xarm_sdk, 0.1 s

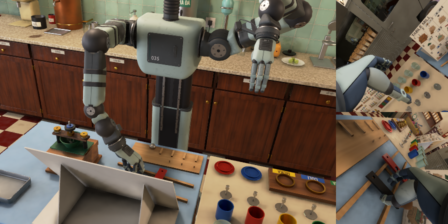R 465 -11 32, -1 0 -100, 11 99 0, 33, tips 13 16 104, 20 62 105, 6 62 105, -8 34 55. L 438 344 445, 0 0 -100, -100 0 0, 81, tips 13 10 103, 18 -89 104, 3 -89 105, -11 -90 102. Base. Camera 1241 282 776, -84 -19 -51, -25 97 6
right.set_servo_cartesian([465.0, -11.3, 31.8, -179.7, -0.5, 173.8])
right.set_gripper_position(352)
right.move_thumb(12.8, 16.3, 104.1)
right.move_index(20.0, 62.4, 105.2)
right.move_middle(5.6, 62.3, 105.3)
right.move_ring(-8.2, 34.2, 55.2)
left.set_servo_cartesian([438.3, 343.8, 444.7, 179.9, 0.0, -90.0])
left.set_gripper_position(850)
left.move_thumb(12.6, 10.3, 103.3)
left.move_index(17.7, -89.0, 104.3)
left.move_middle(3.4, -89.5, 105.3)
left.move_ring(-10.6, -90.1, 102.1)
base.move(0.0, 0.0, 0.0)

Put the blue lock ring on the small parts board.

right.set_servo_cartesian([464.7, -10.8, 60.2, -179.7, -0.6, 173.8])
right.move_thumb(12.8, 16.8, 104.1)
right.move_index(20.0, 62.5, 105.1)
right.move_middle(5.7, 62.2, 105.4)
right.move_ring(-8.2, 34.2, 55.4)
left.set_servo_cartesian([438.1, 343.9, 444.6, 179.9, 0.1, -90.0])
base.move(0.2, 0.2, 0.0)
